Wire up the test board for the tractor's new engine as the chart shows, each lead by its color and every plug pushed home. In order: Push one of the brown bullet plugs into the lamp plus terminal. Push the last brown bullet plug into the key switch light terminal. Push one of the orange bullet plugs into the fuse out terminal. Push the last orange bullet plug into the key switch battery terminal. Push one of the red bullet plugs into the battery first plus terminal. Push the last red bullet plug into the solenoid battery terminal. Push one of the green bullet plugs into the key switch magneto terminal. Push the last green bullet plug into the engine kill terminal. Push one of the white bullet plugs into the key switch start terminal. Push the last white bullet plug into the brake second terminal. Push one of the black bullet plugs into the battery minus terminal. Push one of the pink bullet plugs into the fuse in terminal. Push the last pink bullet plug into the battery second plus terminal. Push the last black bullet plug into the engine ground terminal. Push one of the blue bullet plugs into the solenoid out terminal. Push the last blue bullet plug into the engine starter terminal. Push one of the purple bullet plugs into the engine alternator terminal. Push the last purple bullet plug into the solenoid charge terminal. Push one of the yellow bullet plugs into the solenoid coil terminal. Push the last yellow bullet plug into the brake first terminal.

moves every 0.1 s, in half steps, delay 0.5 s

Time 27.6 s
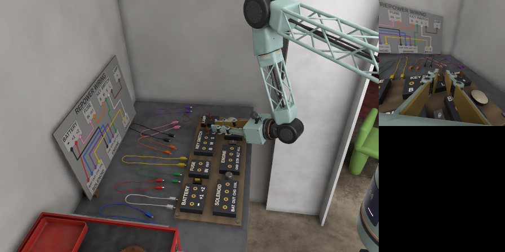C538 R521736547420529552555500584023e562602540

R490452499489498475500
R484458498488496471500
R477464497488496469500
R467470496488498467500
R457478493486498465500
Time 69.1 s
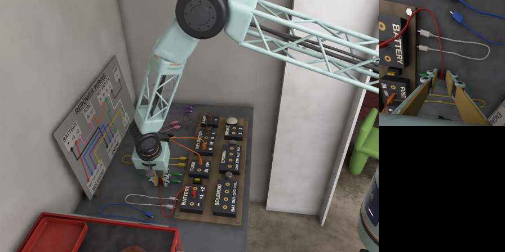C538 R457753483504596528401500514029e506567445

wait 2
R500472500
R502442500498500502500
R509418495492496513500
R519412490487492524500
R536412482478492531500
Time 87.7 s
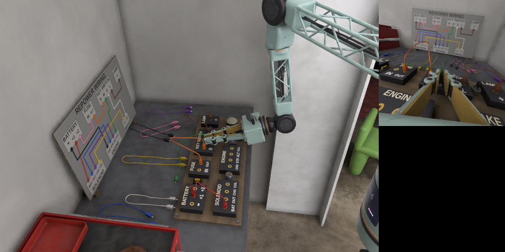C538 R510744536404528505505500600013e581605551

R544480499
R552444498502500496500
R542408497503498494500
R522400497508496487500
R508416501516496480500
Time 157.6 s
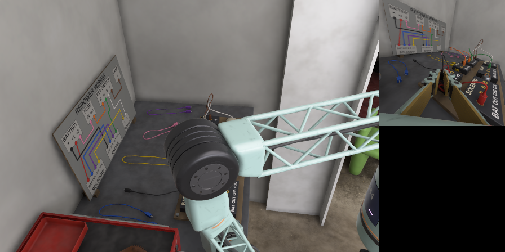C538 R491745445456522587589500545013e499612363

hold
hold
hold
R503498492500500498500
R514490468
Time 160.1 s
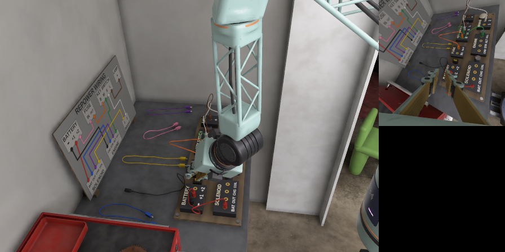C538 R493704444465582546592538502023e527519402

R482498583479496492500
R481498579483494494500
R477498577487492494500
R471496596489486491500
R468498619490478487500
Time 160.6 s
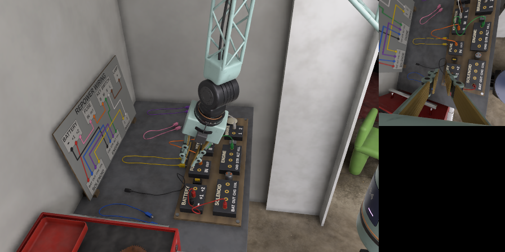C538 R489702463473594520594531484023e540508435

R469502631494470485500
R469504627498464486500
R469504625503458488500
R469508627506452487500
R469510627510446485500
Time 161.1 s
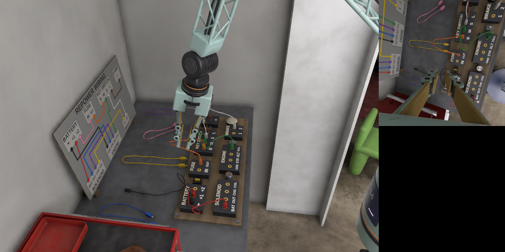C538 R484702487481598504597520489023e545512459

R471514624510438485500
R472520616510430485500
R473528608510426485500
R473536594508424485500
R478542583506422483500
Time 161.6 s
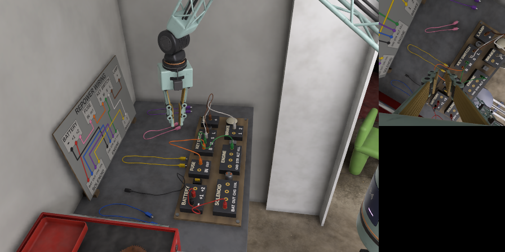C538 R475703522496600497596504528023e543527480

R480552569502420484500
R481560557498420486500
R484572550496420486500
R487580542494420487500
R486590534492424487500
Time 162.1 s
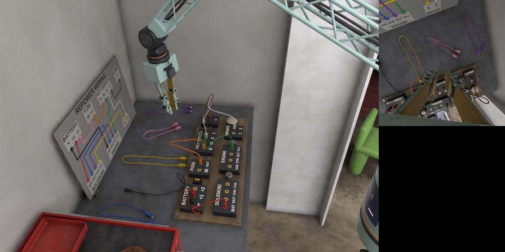C538 R469709552513599503556490582023e535551493

R487596528493430489500
R490586517495450493500
R495564505500472498500
R496534498502488502500
R495512495502496502500
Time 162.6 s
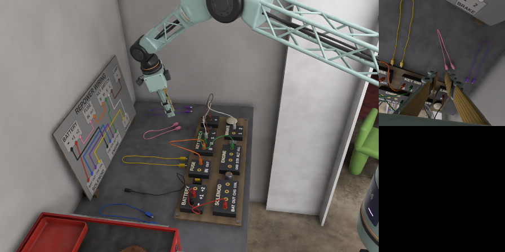C538 R465726568523597509484494599023e528579500

hold
hold
hold
R500502498
R500502498
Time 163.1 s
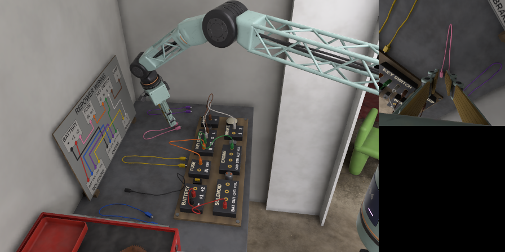C538 R464743572525596512454501589023e524600502

R500504498
hold
hold
hold
R512506503498498502506
R525518507
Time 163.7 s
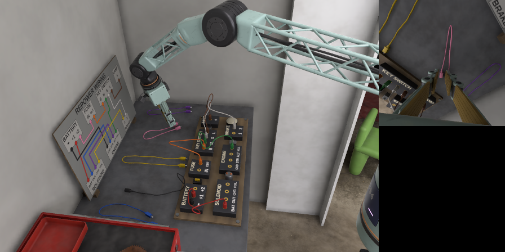C538 R464743571525596513454500589023e524599502

R529532511498496504500
R525544507497494504500
R517538504
R506528503
R500514500500500502500
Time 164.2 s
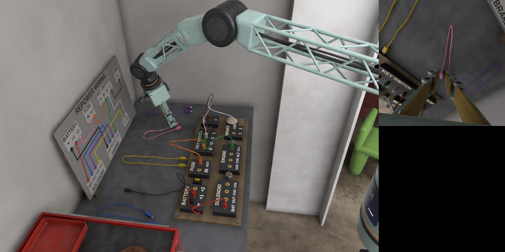C538 R465744571524596513453500588024e525598502

hold
hold
R500502500500500500471
hold
hold
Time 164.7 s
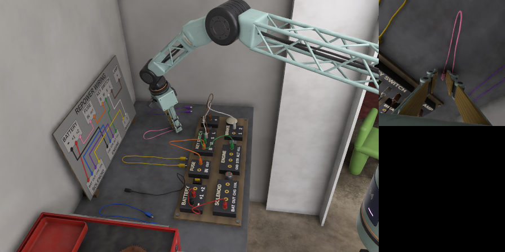C538 R470753573522597512451501587029e527600506

hold
hold
hold
hold
hold
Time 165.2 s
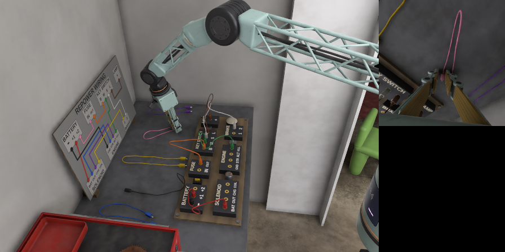C538 R470753573521597512451500587016e527600506

R498498502
R498496502
R500498500
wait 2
R490476485
R478452464
R462436434
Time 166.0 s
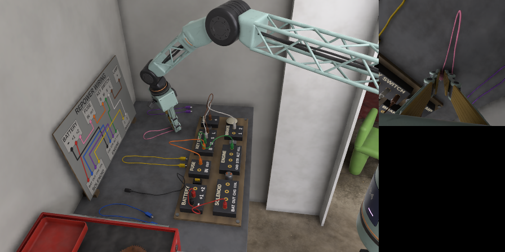C538 R470753573521597512451500587013e527600506

R449440410
R445446394498500496500
R448450387
R456456382
R463458378
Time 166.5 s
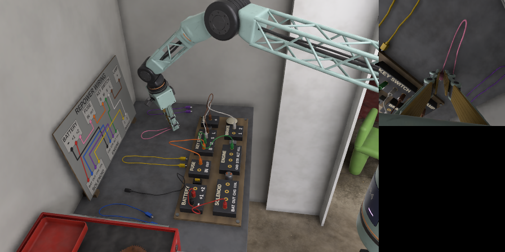C538 R467746568520597512451499587013e526594503

R475460374
R489462372
R505462373
R519462377498500500500
R538468395499498508500
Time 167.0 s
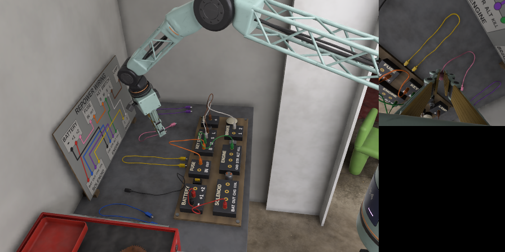C538 R454732538521597513450499587013e518579485

R551476419500494516500
R557486453497494527500
R558492481496494531500
R558496497494494535500
R558496499494496537500
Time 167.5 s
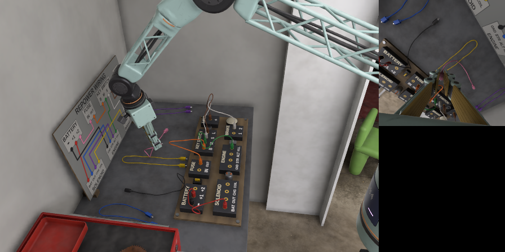C538 R454722505518597515450496586013e515559464

R558498499492498537500
R558500497490500537500
R560502497488504538500
R568508482484506538500
R559498489481508541500
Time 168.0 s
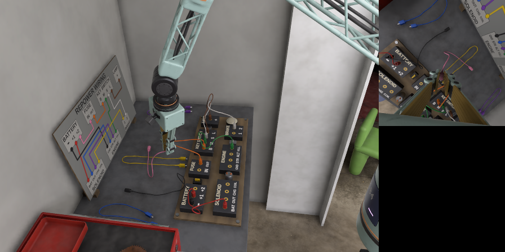C538 R469719495489598515448481583013e528534460

R562500493477510541500
R558500495475512541500
R554502497475514543500
R544508497475514543500
R532514500475516543500
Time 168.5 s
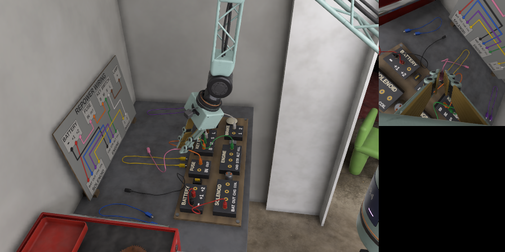C538 R484718494455589509459471587013e540527474

R522522501477516541500
R516526502481514539500
R510530503482512538500
R508538501484512536500
R504544503486512534500
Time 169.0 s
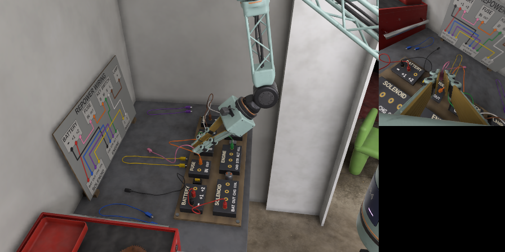C538 R498718493426567501482479596013e547541500

R502550502488510532500
R504554502493508523500
R504554502496506515500
R502538502
R500516500500502502500
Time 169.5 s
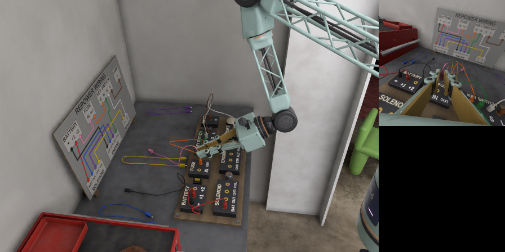C538 R502725493409542502500494600013e548577522

hold
R500500500
hold
hold
R500510500
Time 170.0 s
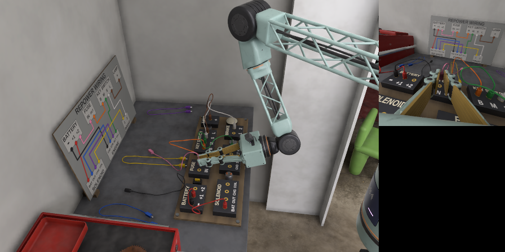C538 R502736493404527505505500600013e548608529

R502518500
R502522500
R500520500
R500516500
R500514500
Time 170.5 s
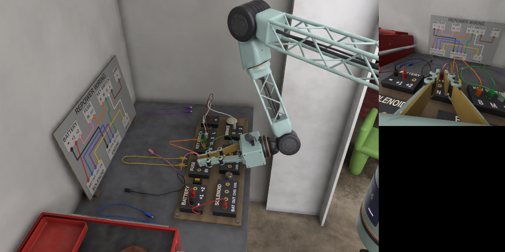C538 R502736493404528506506500600013e547608529

R500512500
R500512498
R500516500500500496500
R500518500
R500518500499500494500
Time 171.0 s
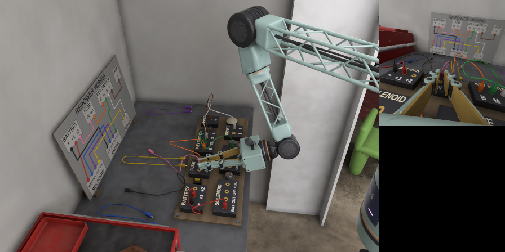C538 R502742493404527505506500600013e547613529

R498516500
R500512500
hold
R500508500
R500506500500500496500
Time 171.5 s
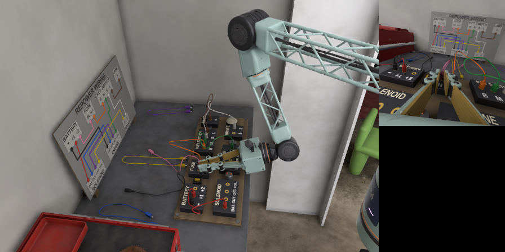C538 R502744493404527505505500600013e547617529

hold
hold
R500500500500500500500
hold
hold
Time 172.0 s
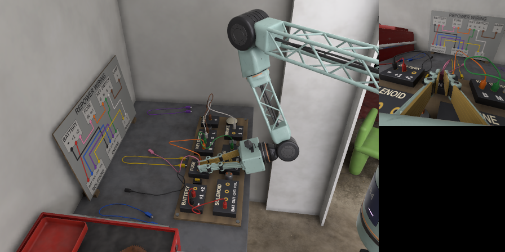C538 R502744493404528505505500600013e547616529

hold
R500500500500500500510
hold
hold
hold
R510496499500500498500
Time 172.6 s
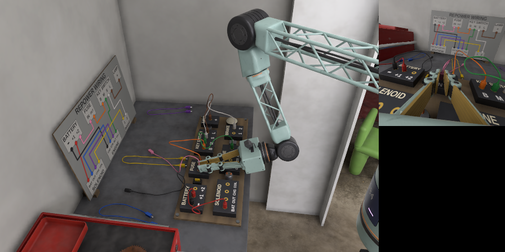C538 R502744493404528505505500600013e547616529

R534488498
R550464498
R550426500502498498500
R536404498505496495500
R518406498513492490500
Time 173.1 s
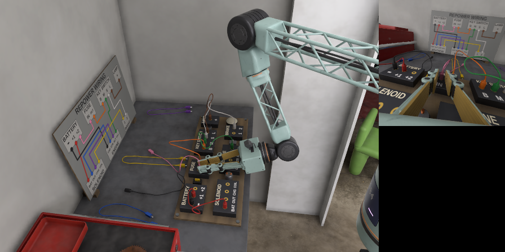C538 R502744493404528505505500600023e547616529

R502418500517488488500
R496424500520486485506
R494434503526484483500
R492446503530482480500
R491452505532482478500
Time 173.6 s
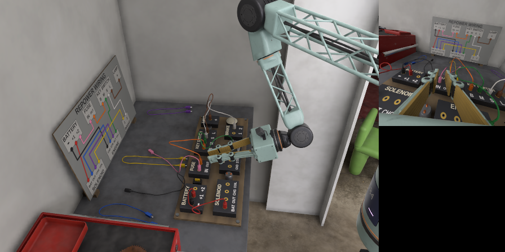C538 R514728492405532505505496600023e556603535

R487458508535480476500
R481464510539476473500
R472470516543472471500
R460476523548468466500
R443486531552466463500
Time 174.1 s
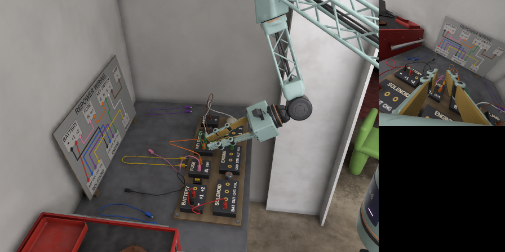C538 R512710493411546502488473596029e559566527

R432492536552464463500
R421498544552464463500
R413500549552462463500
R409502547550460464500
R407504550548458464500
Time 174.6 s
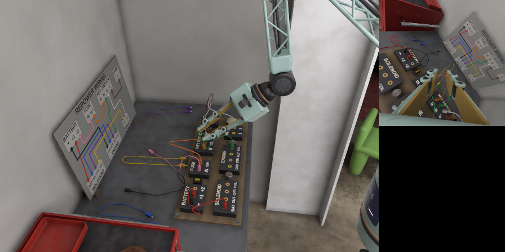C538 R504702497424565503455445570029e560532506

R409510547544456466500
R415516543538456467500
R426522537533458470500
R441528529525464477500
R453532526518468482500
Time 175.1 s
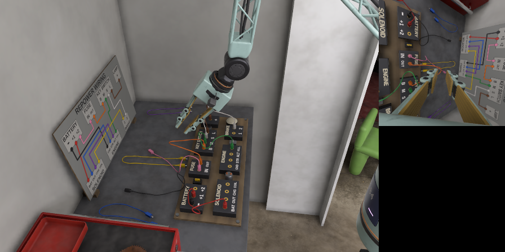C538 R482702510445583512419444517029e554518484

R457534527516470484500
R459540527514470482500
R461550529510468483500
R463560529508468483500
R465570526510466483500
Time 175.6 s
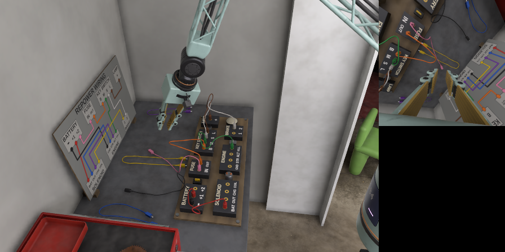C538 R464708519463591519410470469029e542525476

R470592518510466485500
R476598515508470487500
R486582514505480491500
R493558507504490498500
R500526502504496502500
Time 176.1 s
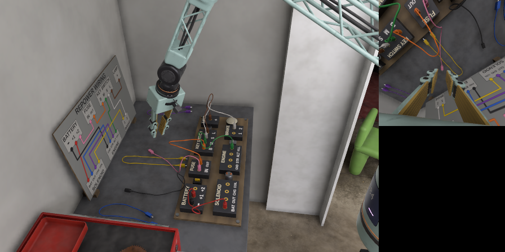C538 R454722525474595519420490441029e532540477

R500508500
hold
hold
R489508509498502498500
R478518517496504497500
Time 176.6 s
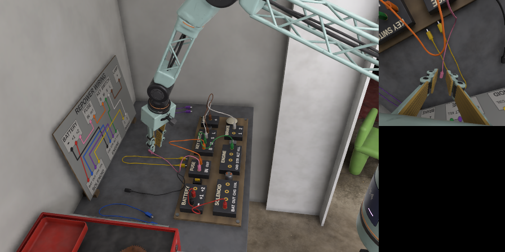C538 R449742527481596518432500426029e522561481

R474534519493508495500
R478544517491510493500
R487540512
R495530507
R500514500502500502500
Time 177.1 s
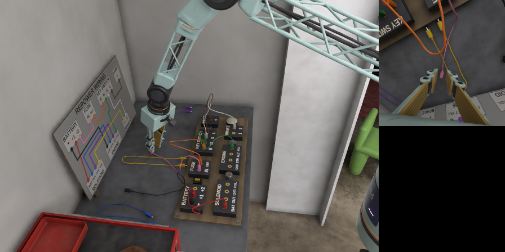C538 R448743529481596518432500427029e522563481

hold
hold
R500502502500500500471
hold
hold
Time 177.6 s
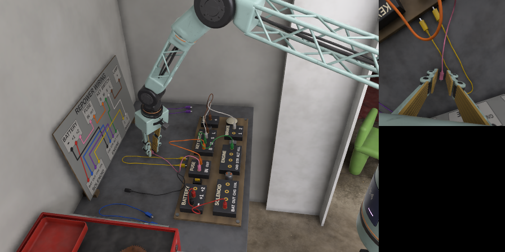C538 R444753532486598514428500430029e518577484

hold
hold
R500502500
hold
hold
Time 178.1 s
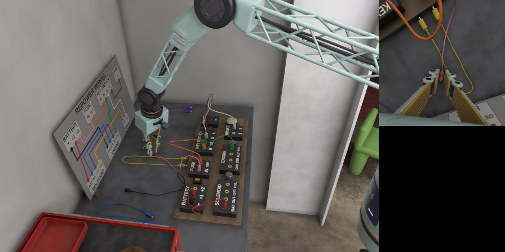C538 R444753532486598514428500430013e518577484

R506472499500502500500
R514442496500506500500
R540414485496518498500
R565410474492530497500
R584410466489538495500
R592414463487546494500
R595424456487552494500
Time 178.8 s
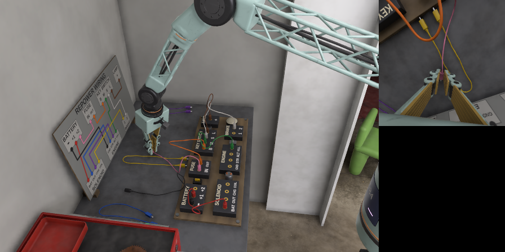C538 R444749532486598515428500431013e519575484

R595428450487558494500
R588434443489566495500
R579442438490572497500
R567456437490572503500
R553466441493570505500
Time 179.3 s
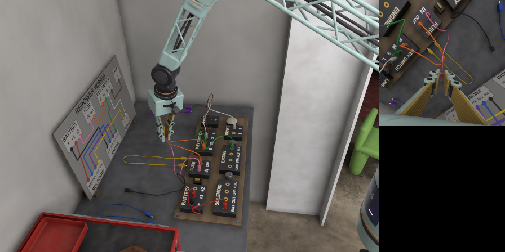C538 R464725524489599513409495459013e529547480

R540476447493564511500
R530486452492558515500
R525492459492552519500
R515496470494534515500
R508500479497516508500
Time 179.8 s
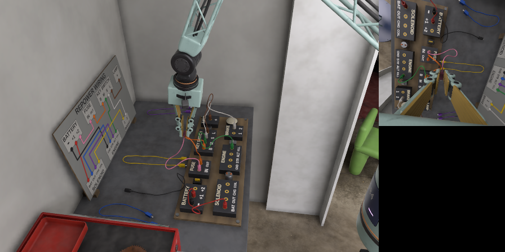C538 R486710508491599511403489522013e541524472

R505502489499510506500
R503500492499508506500
R504500485499508506500
R504500481497508508500
R502498484497508508500
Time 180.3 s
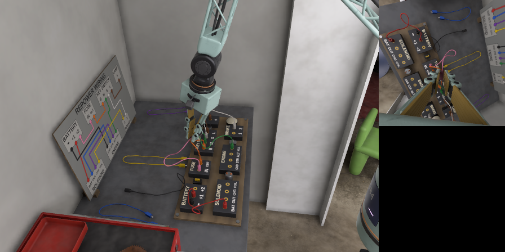C538 R493706497482598511424479562013e546514467

R504500485497508508500
R502502486497506506500
R504502485497506506500
R506500479495510513500
R509500461491516527500
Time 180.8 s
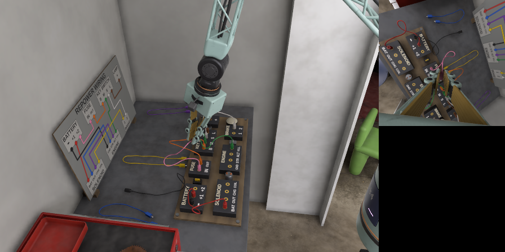C538 R493706494476596512432474568013e547513466

R514500446486520538500
R513502442483520540500
R510508446479518541500
R505514455475514539500
R504516463475512539500
